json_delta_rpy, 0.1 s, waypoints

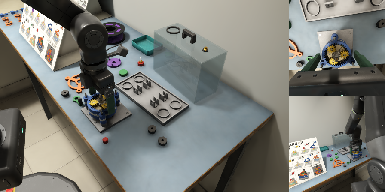R 437 0 66, 0 0 -100, 36 -93 0, 100. Base. Camera 407 -542 567, 22 70 -68, 95 -31 -1

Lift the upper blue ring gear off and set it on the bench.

{"arm": {"position": {"x": -1.0, "y": 0.8, "z": -5.2}, "rotation": {"roll": 0.0, "pitch": -0.1, "yaw": -0.4}}, "base": {"forward": -0.5, "left": 0.1, "turn_left": 0.0}}
